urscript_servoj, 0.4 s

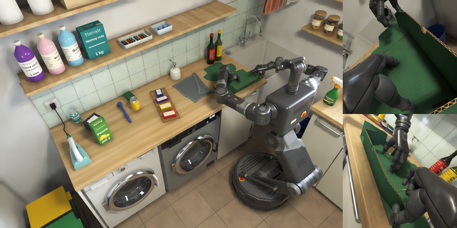R joints 40 71 -36 112 95 -43 -22, 473 -250 45, 23 26 -94, 63 70 34, 31, tips 17 15 107, 16 78 108, 6 44 74, -10 40 66, -21 39 59. L joints 86 9 -82 60 107 -64 -47, 547 -71 15, 1 -2 -100, 2 100 -2, 96, tips 16 9 123, 21 -106 124, 4 -107 125, -13 -107 121, -28 -104 102. Torso joints 264. Base. Camera -590 1220 1401, 61 -35 -72, -56 -82 -8
servoj([0.7067, 1.2351, -0.6307, 1.9611, 1.6650, -0.7571, -0.3870]) # right
rq_move(172) # right
set_thumb([0.017, 0.015, 0.107]) # right
set_index([0.016, 0.078, 0.108]) # right
set_middle([0.006, 0.044, 0.074]) # right
set_ring([-0.010, 0.040, 0.066]) # right
set_little([-0.021, 0.039, 0.059]) # right
servoj([1.4988, 0.1611, -1.4285, 1.0433, 1.8598, -1.1125, -0.8271]) # left
rq_move(0) # left
set_thumb([0.016, 0.009, 0.123]) # left
set_index([0.021, -0.106, 0.124]) # left
set_middle([0.004, -0.107, 0.125]) # left
set_ring([-0.013, -0.107, 0.121]) # left
set_little([-0.028, -0.104, 0.102]) # left
set_torso([0.264])
set_base([0.000, 0.000, 0.0000])

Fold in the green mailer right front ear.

servoj([0.8415, 1.0464, -0.6223, 1.7436, 1.8801, -1.0603, -0.7572]) # right
rq_move(175) # right
set_thumb([0.015, 0.016, 0.107]) # right
set_index([0.016, 0.079, 0.108]) # right
set_middle([0.006, 0.044, 0.075]) # right
set_little([-0.021, 0.039, 0.060]) # right
servoj([1.4964, 0.1487, -1.4418, 1.0279, 1.8527, -1.1205, -0.8239]) # left
set_thumb([0.016, 0.008, 0.124]) # left
set_index([0.021, -0.107, 0.124]) # left
set_middle([0.003, -0.109, 0.126]) # left
set_ring([-0.013, -0.107, 0.122]) # left
set_little([-0.028, -0.104, 0.103]) # left
set_base([0.000, 0.000, 0.0001])
